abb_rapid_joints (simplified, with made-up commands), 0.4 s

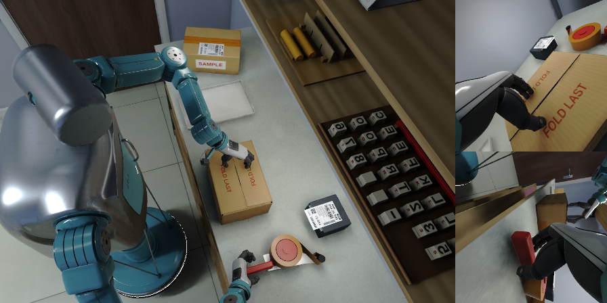R joints 8 52 -20 94 95 -45 -114, 460 -308 33, 64 5 -77, -7 100 0, 46, tips 15 16 125, 21 77 126, 4 77 125. L joints 74 28 -91 109 33 -74 78, 477 42 129, 2 -4 -100, -98 21 -2, 57, tips 15 -12 124, 21 -86 125, 4 -83 124. Torso joints 368. Base. Camera 292 -455 1161, 14 47 -87, 98 -22 4
T_ROB_R: MoveAbsJ [8.3,52.0,-19.9,94.1,94.6,-44.6,-114.5], v10, fine, tool0;
T_ROB_R: g_MoveTo 46.1;
T_ROB_R: Set_thumb [15.3,15.8,124.7];
T_ROB_R: Set_index [21.0,76.7,125.6];
T_ROB_R: Set_middle [4.3,77.2,125.1];
T_ROB_L: MoveAbsJ [74.3,27.9,-90.8,109.3,32.7,-73.6,77.5], v10, fine, tool0;
T_ROB_L: g_MoveTo 57.4;
T_ROB_L: Set_thumb [14.9,-12.3,124.4];
T_ROB_L: Set_index [20.9,-86.4,125.2];
T_ROB_L: Set_middle [4.2,-82.9,124.3];
Set_torso [367.7];
Set_base [0.0,0.0,0.0];

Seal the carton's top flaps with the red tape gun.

T_ROB_R: MoveAbsJ [8.5,52.0,-20.0,94.0,94.6,-44.7,-114.3], v10, fine, tool0;
T_ROB_R: g_MoveTo 14.7;
T_ROB_R: Set_thumb [15.3,33.8,124.8];
T_ROB_R: Set_index [21.0,62.4,125.8];
T_ROB_R: Set_middle [4.3,62.2,125.2];
T_ROB_L: MoveAbsJ [73.4,27.9,-91.5,108.8,31.6,-73.0,77.9], v20, fine, tool0;
T_ROB_L: g_MoveTo 64.0;
T_ROB_L: Set_thumb [15.0,-7.8,124.4];
T_ROB_L: Set_index [20.9,-86.3,125.2];
T_ROB_L: Set_middle [4.2,-86.1,125.4];
Set_base [0.0,0.1,0.0];
